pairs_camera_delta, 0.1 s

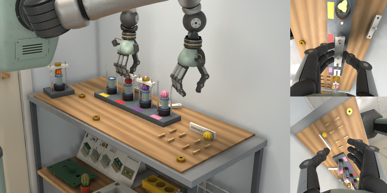R 152 -26 1510, -3 94 35, -94 8 -32, 47, tips 0 -33 145, 23 31 147, 0 32 147, -23 31 147. L -72 -101 1881, -4 95 32, 73 -20 66, 17, tips 0 18 144, 23 -17 146, 0 -17 147, -23 -17 146. Base. Camera 1578, 1 -93 -36

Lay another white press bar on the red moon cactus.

R: position x=+0 y=+0 z=+0 grip=-1 thumb thumb_x=+0 thumb_y=+0 thumb_z=+0 index index_x=+0 index_y=+0 index_z=+0 middle middle_x=+0 middle_y=+0 middle_z=+0 ring ring_x=+0 ring_y=+0 ring_z=+0 | L: position x=+0 y=+3 z=+2 grip=-15 thumb thumb_x=+0 thumb_y=-11 thumb_z=-4 index index_x=+0 index_y=+6 index_z=-2 middle middle_x=+0 middle_y=+7 middle_z=-2 ring ring_x=+0 ring_y=+6 ring_z=-2 | base forward=+0 left=+0 turn_left=+0.0
